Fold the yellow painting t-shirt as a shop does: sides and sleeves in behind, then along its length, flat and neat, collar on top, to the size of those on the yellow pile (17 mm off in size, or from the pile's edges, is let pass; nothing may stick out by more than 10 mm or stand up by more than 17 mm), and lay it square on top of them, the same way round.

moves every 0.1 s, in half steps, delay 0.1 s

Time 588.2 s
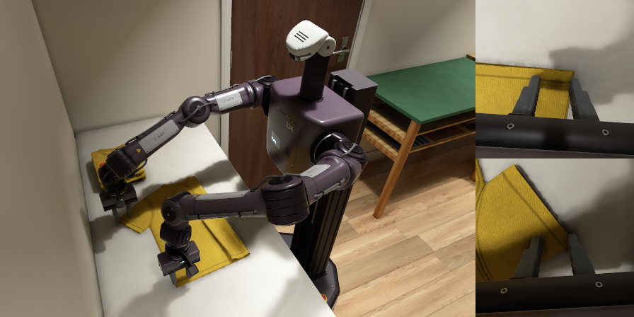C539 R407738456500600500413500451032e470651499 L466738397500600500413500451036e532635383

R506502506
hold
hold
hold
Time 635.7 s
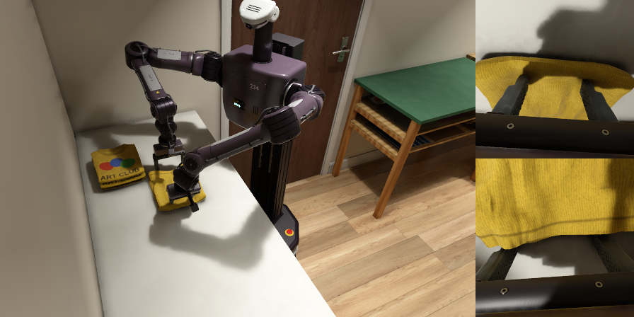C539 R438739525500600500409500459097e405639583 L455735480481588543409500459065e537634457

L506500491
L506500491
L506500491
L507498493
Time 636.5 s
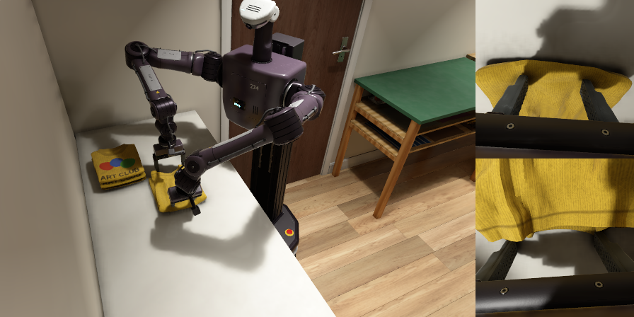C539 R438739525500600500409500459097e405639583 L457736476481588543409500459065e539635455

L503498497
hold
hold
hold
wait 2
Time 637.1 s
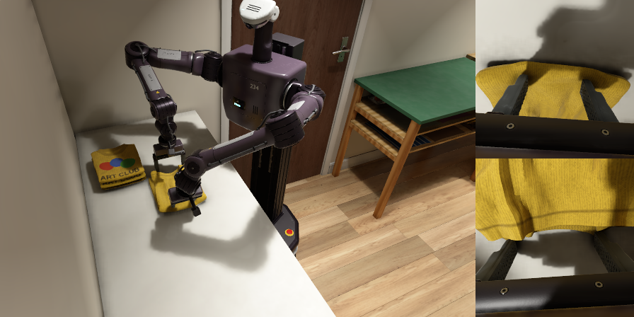C539 R438739525500600500409500459097e405639583 L457735476481588543409500459065e539636455

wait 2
L503500500
L504500496
L506498494
L506498494
L504500496
L504498496
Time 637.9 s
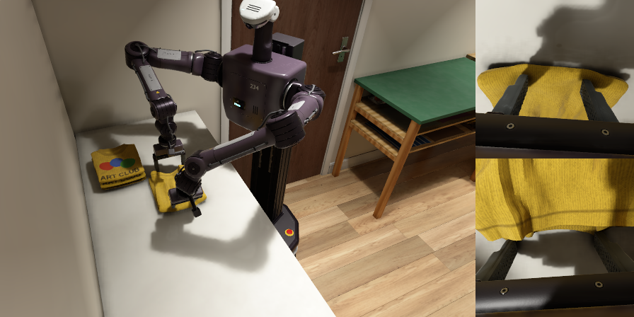C539 R438739525500600500409500459097e405639583 L458735474481588543409500459065e540636455

L504494499497500500500
L503488500494500497500
R503492500 L501480501493500496500
R501482499 L501476501492500497500
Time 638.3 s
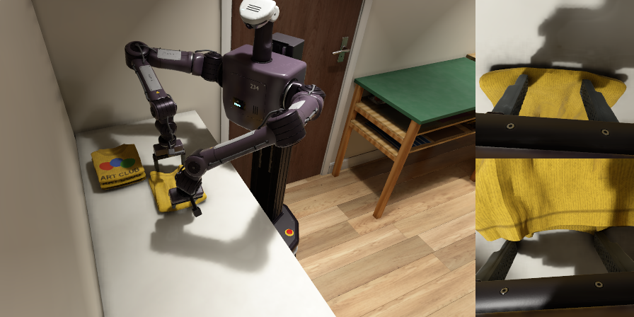C539 R438738525500600501409500459097e405639583 L458733474482590540409500459065e539633455

R501472499 L503472500490500496500
R503466497 L503472500489500494500
R503462497 L501472501489500494500
R501464499 L503474503490500496500
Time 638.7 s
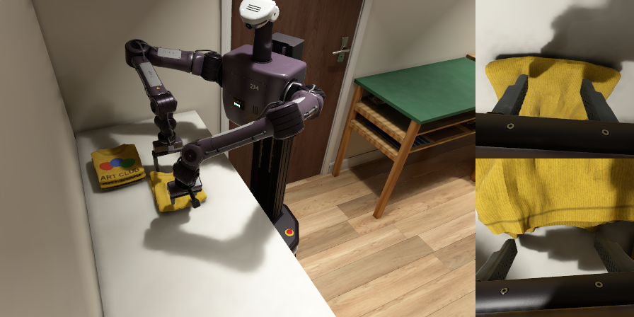C539 R438732524500600500409500459097e406636585 L458728474485593533409500459065e538627458

R501470499 L504480501492500497500
R503478500e503488500 L503486500
R503488500e503490497 L503492500497500500500
R503496500e500498497
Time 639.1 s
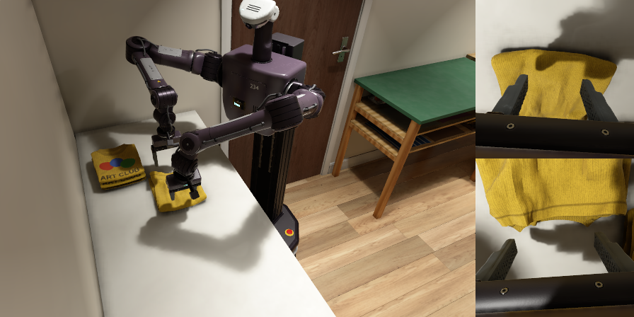C539 R438727524500600500409500459097e406634586 L458724474487595529409500459065e538625459

Re500498497
hold
hold
L499498507499500499504
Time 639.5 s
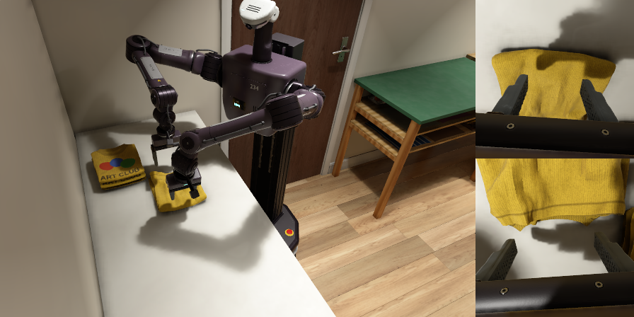C539 R438727524500600500409500459097e406633586 L458724474487595528409500459065e538625459

L496500516494500497511
L493500521492500497500
L492500525492500497520
L489500528490500496500
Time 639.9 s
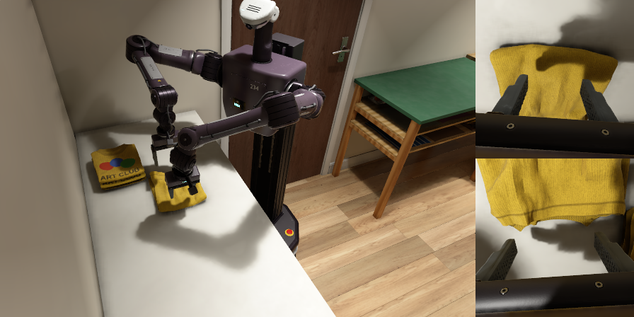C539 R438727524500600500409500459097e406633585 L456724477489596524409500459071e534624462

L489502528487500493518e461488531
L490504530486500494500
L490504530486500494512
L492506528484500493500
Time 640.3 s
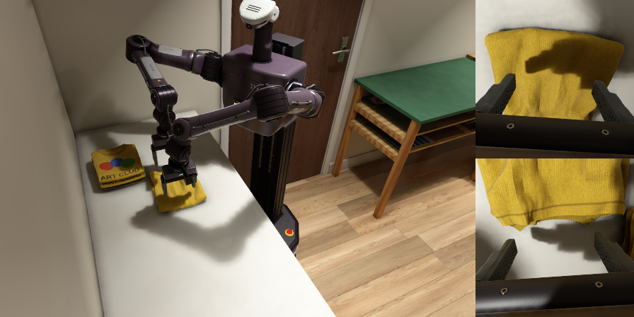C539 R438727524500600500409500459097e406633585 L453725484494599513409500459108e526621468

L492508525484500493500
L492514523486500494500
L494522520487500496500
L499528513492500497500
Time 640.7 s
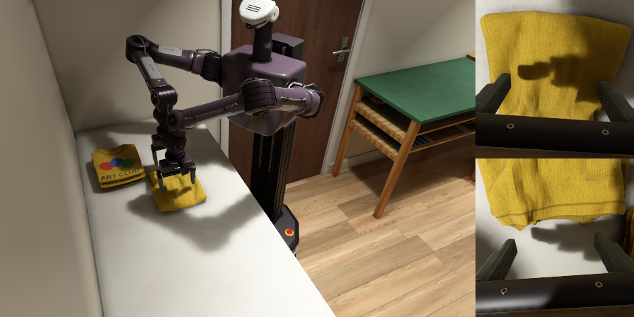C539 R438727524500600500409500459097e406633585 L451728489498600503409500459108e518622476

L500530506496500499500
L501526501
L503524500
L503518500e493524496
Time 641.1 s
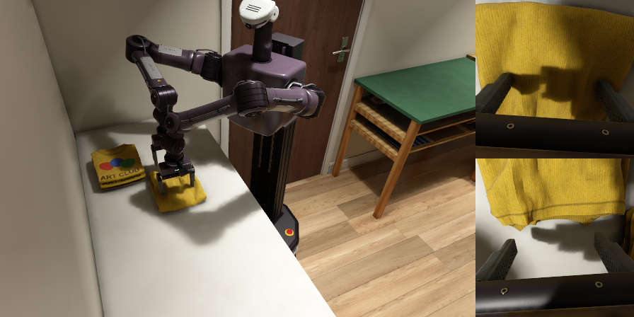C539 R438727524500600500409500459097e406633585 L450735490500600500409500459108e515626477

L503514500e494524494
L504508501e494518497
hold
hold
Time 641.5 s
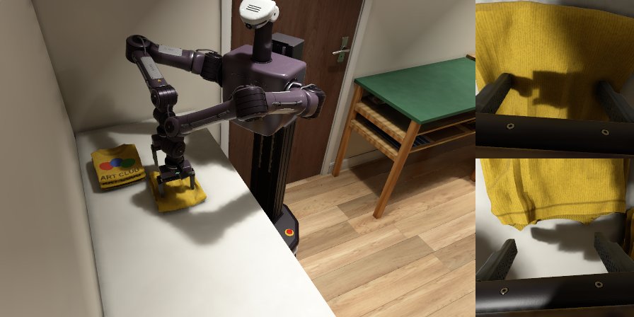C539 R438727524500600500409500459097e406633585 L450737490499600500409499459108e515629475

hold
L503502500500500500500
L504502501499500501500
L507502499499504501500
L511502497500508500500
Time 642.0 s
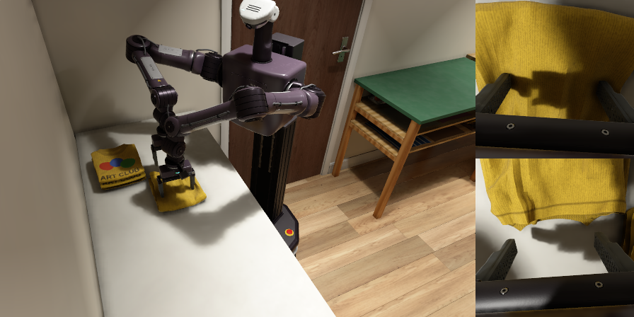C539 R438727524500600500409500459097e406633585 L450737490498600499409498459108e515628475

L514502494500510500500
L516502493500510500500
L518502493500512500500
L520502491500516500500
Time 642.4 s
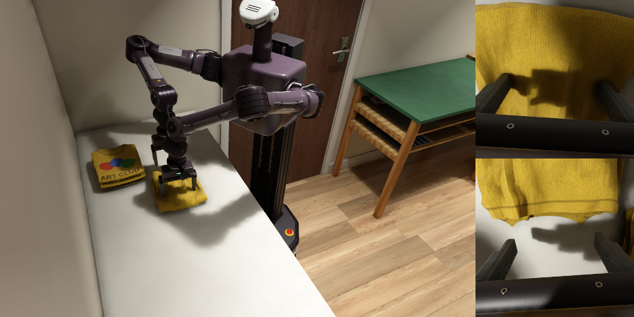C539 R438727524500600500409500459097e406633585 L452737489498600500406498466108e517627474

L521502490500516500500
L524502490500518500500
L524502490500520500500
L525502489500520500500
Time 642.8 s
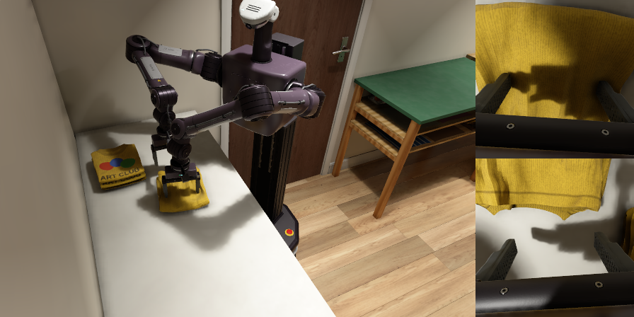C539 R438727524500600500409500459097e406633585 L456737487498600500402498481108e520625472

L527502487499522499500
L528502486499524499500
L530502487500524500500
L531502486500524500500
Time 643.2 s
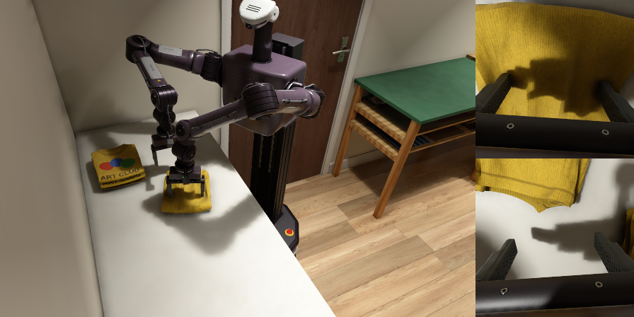C539 R438727524500600500409500459097e406633585 L461737484498600500400498497108e523623470

L532502484500526500500
L532502484500528500500e521502482
L532502484500528500500e520506480
L534504486500528500500e521506482
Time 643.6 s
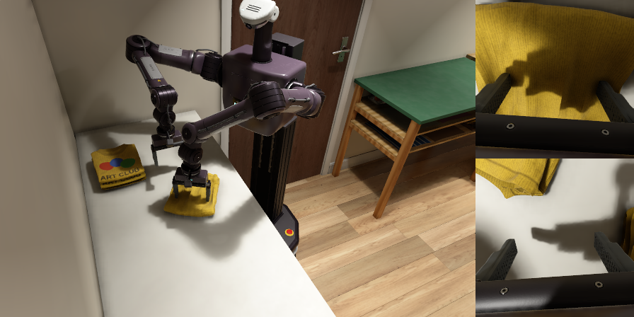C539 R438727524500600500409500459097e406633585 L467737481498600501402498518108e528621466

L534502483500528500500e523508480
L534502483500530500500e523506483
L535504484500530500500e523506483
L534502486499528499500e525512480
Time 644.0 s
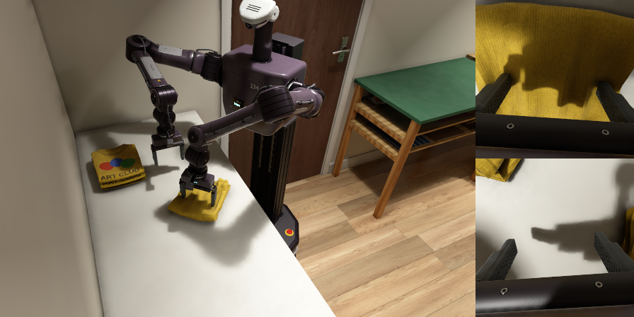C539 R438727524500600500409500459097e406633585 L473737478498600501407498536108e534622462

L532502484500528500500e528516477
L532502484501530499500e530514479
L534502483500528500500e527506484
L534504486500528500500e527508484
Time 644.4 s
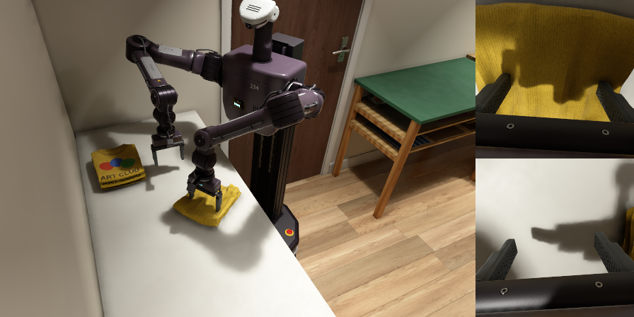C539 R438727524500600500409500459097e406633585 L479737475498600501417498555108e541623458

L532502487500526500500e525516483
L531502486500526500500e524510487
L530504484500526500500e524510487
L528502486500524500500e525516486
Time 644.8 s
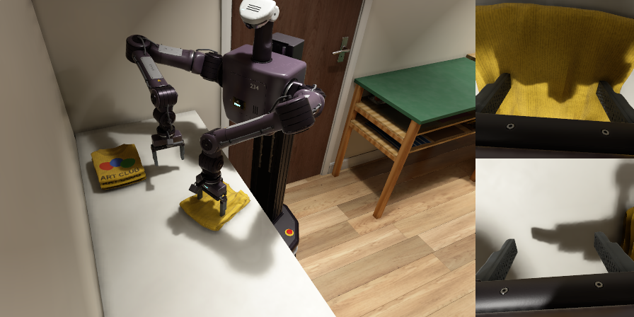C539 R438727524500600500409500459097e406633585 L485737471498600501429498570108e547625455

L528502489500522500500e520510491
L527502490500522500500e516504496
L524502490500520500500e517504494
L524504490500518500500e514510494
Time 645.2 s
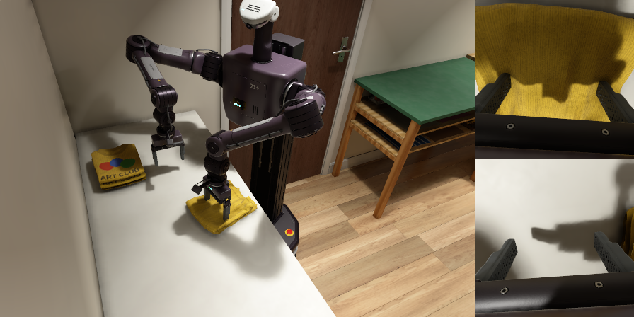C539 R438727524500600500409500459097e406633585 L490737469498600502443498582108e552626453

L523504491501516499500e516512493
L521502493501516499500e516512493
L518502493500514500500
L516502493500512500500
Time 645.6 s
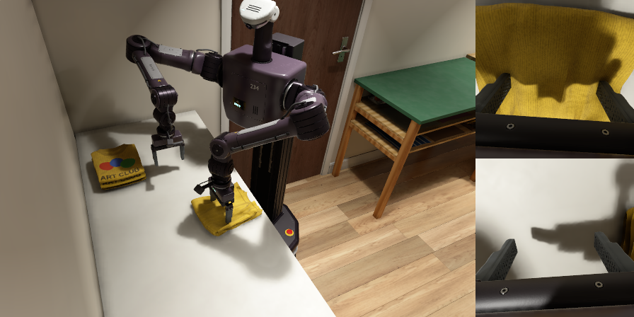C539 R438727524500600500409500459097e406633585 L493737467499600502452498588108e556627452

L514502494500510500500
L513502496500508500500
hold
hold
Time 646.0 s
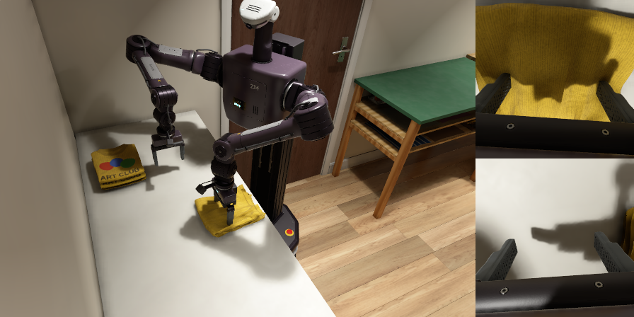C539 R438727524500600500409500459097e406633585 L495737466499600502458498591108e558627452

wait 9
L508502503
L513502504
L517502506
L518502507
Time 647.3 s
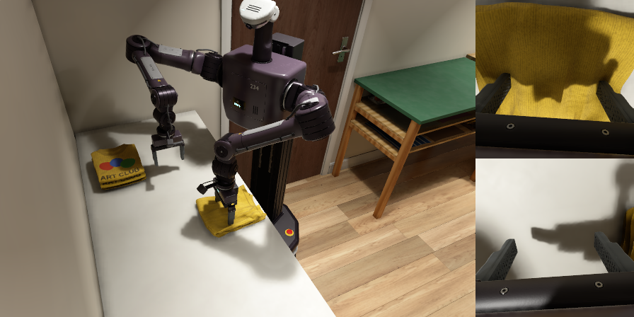C539 R438727524500600500409500459097e406633585 L497737466499600502458498591108e559627452

L521502510
L524502513
L527502513
L527502513e520510494
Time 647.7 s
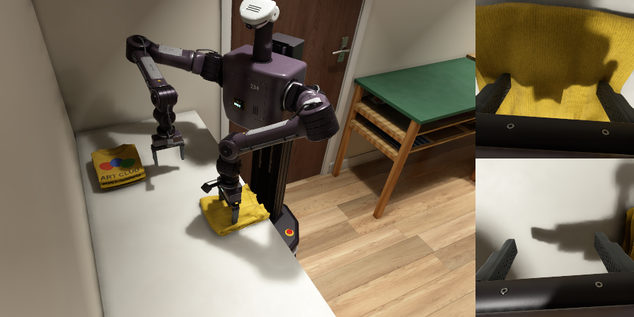C539 R438727524500600500409500459097e406633585 L501737468499600502458498591108e563627451

L527502513e521516493
L527502513e521518493
L526502511e518512496
L526502511
